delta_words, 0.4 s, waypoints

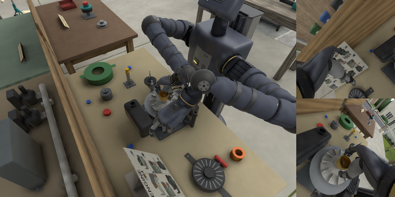R 53 686 606, 0 100 0, -67 0 74, 59, tips 15 10 124, 24 84 125, 6 84 125, -10 40 63, -22 39 57. L 42 565 343, 0 100 0, 91 0 42, 96, tips 15 12 123, 23 -106 124, 6 -106 125, -10 -40 66, -21 -39 60. Base. Camera 1639, -3 76 65, 100 4 0

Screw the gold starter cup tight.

R away 1 ccw 46 open 1t500500500i500500500m500500500r500500503l500500502 L right 0t500500500i499500500m500500500r500500499l500500500 B500500500
